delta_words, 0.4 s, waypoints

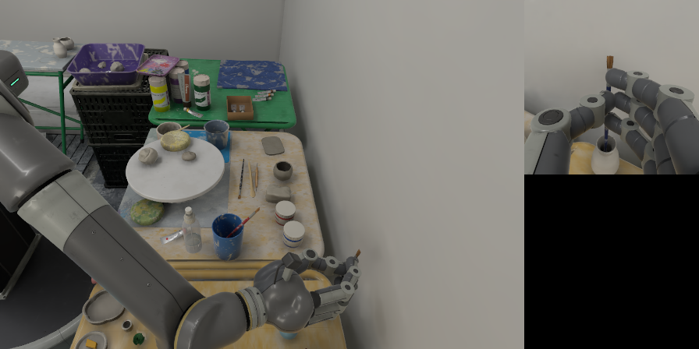R 176 512 300, 88 18 45, 45 -1 -89, 0, tips 0 -7 175, 30 2 175, 0 11 178, -30 2 175. Camera 1254, 4 68 73, 100 -6 0

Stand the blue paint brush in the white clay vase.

R left 3 down 20 near 1 tipaway 0t500518489i500495497m500486494r500494497
